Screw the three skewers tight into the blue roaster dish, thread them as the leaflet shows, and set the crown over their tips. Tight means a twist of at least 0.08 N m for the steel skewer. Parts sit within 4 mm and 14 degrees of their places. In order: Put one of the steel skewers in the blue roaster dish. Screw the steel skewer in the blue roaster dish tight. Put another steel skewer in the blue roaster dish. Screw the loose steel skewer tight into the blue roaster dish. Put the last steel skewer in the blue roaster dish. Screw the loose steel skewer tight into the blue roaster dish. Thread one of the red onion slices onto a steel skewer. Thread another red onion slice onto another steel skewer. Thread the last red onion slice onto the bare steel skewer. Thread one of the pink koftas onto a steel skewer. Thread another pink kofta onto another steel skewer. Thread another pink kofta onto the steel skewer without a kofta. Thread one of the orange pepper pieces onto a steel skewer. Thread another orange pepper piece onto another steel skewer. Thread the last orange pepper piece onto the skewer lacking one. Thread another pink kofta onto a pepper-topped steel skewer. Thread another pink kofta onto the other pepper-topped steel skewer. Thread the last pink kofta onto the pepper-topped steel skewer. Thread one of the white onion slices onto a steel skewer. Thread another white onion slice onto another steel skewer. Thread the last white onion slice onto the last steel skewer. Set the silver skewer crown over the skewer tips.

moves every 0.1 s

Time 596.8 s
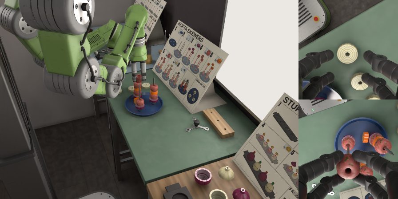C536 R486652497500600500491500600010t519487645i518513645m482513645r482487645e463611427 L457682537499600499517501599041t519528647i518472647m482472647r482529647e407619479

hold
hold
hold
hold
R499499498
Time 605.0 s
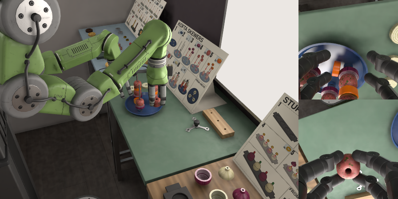C536 R503649452500600500491500600010t518487645i518513645m482513645r482487645e451609401 L470680514523597505479500598050t519533647i518467647m482467647r482533647e388622472

Ri501492497m501490496r502508497 L505502502500500498500
Ri501492497m501490496r502508497 L512504504501501496500
Ri501492497m501490496r501508497 L516506505501501495500
Ri501492497m501490496r501508497 L518507505501501495500
Ri501492497m501490496r501508497 L513508504501501496500
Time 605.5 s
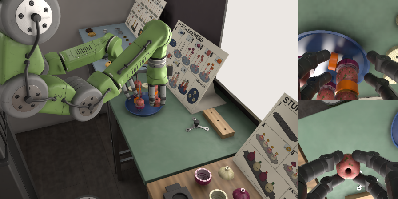C536 R503649452500600500491500600010t518487645i518513645m482513645r482487645e451609401 L477684516529596505481500598050t519533647i518467647m482467647r482533647e391623474

Ri501492497m501490496r501508497 L508507502
Ri501492497m501490496r501508497 L503508501
Ri501492497m501490496r501508497 L500508500
Ri501492497m501490496r501508497 L499505500
Ri501492497m501490496r501508497
